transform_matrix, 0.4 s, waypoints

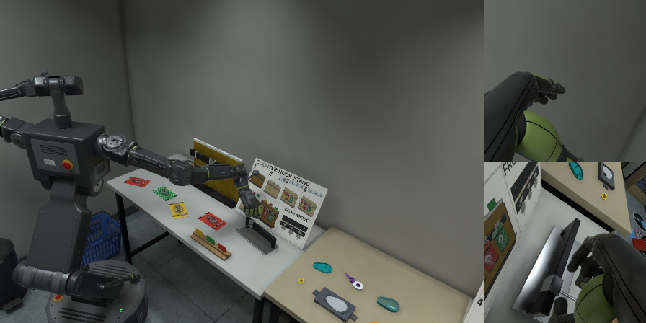R 120 -820 852, 0 0 -100, -66 -75 0, 22, tips 17 21 107, 17 72 108, 6 44 74, -10 40 66, -22 39 59. L 425 329 1274, 83 -22 -51, -43 -83 -35, 96, tips 15 12 123, 21 -106 124, 4 -106 125, -13 -107 122, -28 -104 102. Base. Camera -1150 -951 1829, 87 13 -47, 18 -98 5
right matrix: 0.754 -0.657 0.001 0.120 -0.657 -0.754 0.002 -0.820 0.000 -0.002 -1.000 0.852; gripper: 0.022; thumb: 0.017 0.021 0.107; index: 0.017 0.072 0.108; middle: 0.006 0.044 0.074; ring: -0.010 0.040 0.066; little: -0.022 0.039 0.059
left matrix: 0.345 -0.430 0.834 0.425 -0.507 -0.833 -0.219 0.329 0.789 -0.348 -0.506 1.274; gripper: 0.096; thumb: 0.015 0.012 0.123; index: 0.021 -0.106 0.124; middle: 0.004 -0.106 0.125; ring: -0.013 -0.107 0.122; little: -0.028 -0.104 0.102
base: 0.000 0.000 0.000

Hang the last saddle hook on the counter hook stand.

right matrix: 0.769 -0.639 0.005 0.113 -0.639 -0.769 0.002 -0.821 0.003 -0.005 -1.000 0.819; index: 0.017 0.072 0.107; ring: -0.010 0.040 0.065; little: -0.021 0.039 0.059
left matrix: 0.346 -0.430 0.834 0.425 -0.506 -0.834 -0.220 0.329 0.790 -0.346 -0.506 1.274
